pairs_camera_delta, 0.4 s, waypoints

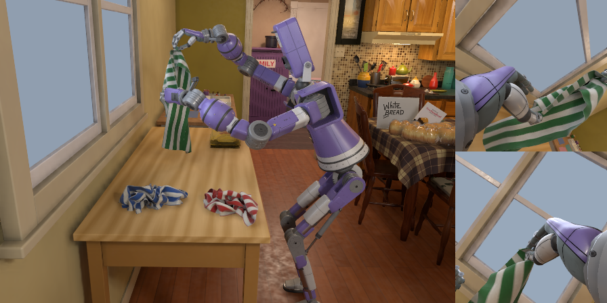R -237 -486 1757, -70 72 3, -67 -63 -40, 0, tips 16 41 123, 21 55 125, 4 56 125, -13 50 122. L -238 -274 1704, -2 -25 97, 100 2 3, 55, tips 15 -11 125, 21 -81 126, 4 -82 125, -12 -82 122. Base. Camera 1450, 2 -95 -30

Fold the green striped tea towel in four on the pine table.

R: position x=+0 y=+0 z=+0 thumb thumb_x=+1 thumb_y=+12 thumb_z=-5 index index_x=-1 index_y=-9 index_z=-4 middle middle_x=+0 middle_y=-4 middle_z=-2 ring ring_x=+0 ring_y=+0 ring_z=+0 | L: position x=+5 y=-18 z=+47 rotation rx=+1.8 ry=-0.2 rz=-0.1 grip=-21 thumb thumb_x=+0 thumb_y=-9 thumb_z=+0 index index_x=+0 index_y=+11 index_z=+0 middle middle_x=+0 middle_y=+11 middle_z=+0 ring ring_x=+0 ring_y=+12 ring_z=-1 | base forward=+0 left=+0 turn_left=+0.0
